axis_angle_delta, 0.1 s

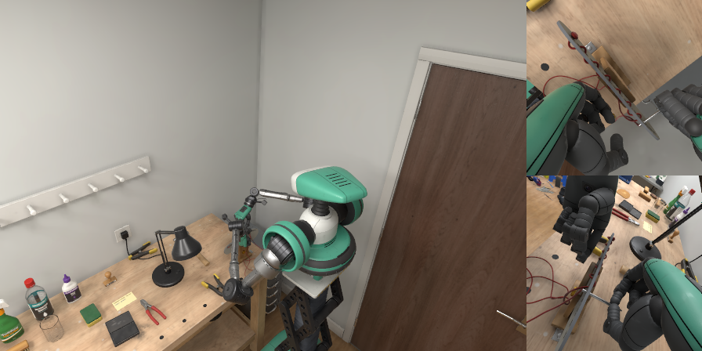R 482 -15 160, -17 10 -98, 5 99 9, 0, tips 18 38 106, 19 51 108, 6 45 63, -10 42 56, -22 42 51. L 407 13 183, 8 -91 -41, -13 -42 90, 7, tips 18 -31 107, 18 -63 108, 6 -43 74, -10 -40 66, -21 -39 59. Base. Camera -566 968 1406, 58 -62 -52, -72 -70 3

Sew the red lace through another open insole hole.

right position: 1.0 -0.3 0.7; rotation: 0.03 -0.10 -0.99 6.5; gripper: 0.0; thumb: 0.2 1.5 -1.0; index: 0.3 -1.5 -1.0; middle: 0.0 0.0 0.0; ring: 0.0 0.0 0.0; little: 0.1 -0.1 0.1
left position: -0.3 1.6 1.2; rotation: 0.15 -0.28 -0.95 9.0; gripper: 0.7; thumb: 0.0 0.0 0.0; index: 0.0 0.0 0.0; middle: 0.0 0.0 0.0; ring: 0.0 0.0 -0.1; little: 0.0 0.0 -0.1
base: 0.0 0.0 0.0
